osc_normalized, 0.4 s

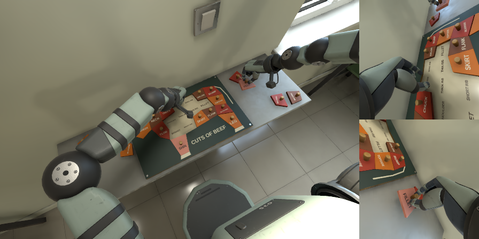R 519 -311 71, 0 -1 -100, 93 36 0, 3, tips 13 27 105, 14 49 106, 5 37 60, -9 34 54. L 548 -13 67, 0 0 -100, -70 71 0, 13, tips 13 -21 105, 12 -58 106, 5 -36 62, -8 -34 55. Base. Camera 231 108 649, 40 -13 -91, -44 -90 -6

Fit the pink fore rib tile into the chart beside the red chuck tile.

[0.047, 0.553, 0.002, -0.002, 0.002, 0.014, 1.00, 0.000, 0.000, 0.000, 0.000, 0.000, 0.000, 0.000, 0.000, 0.000, 0.000, 0.000, 0.000, -0.181, 0.534, 0.001, -0.004, 0.003, -0.018, 0.65, 0.000, 0.000, 0.000, 0.000, 0.000, 0.000, 0.000, 0.000, 0.000, 0.000, 0.000, 0.000, 0.000, 0.000, 0.000]
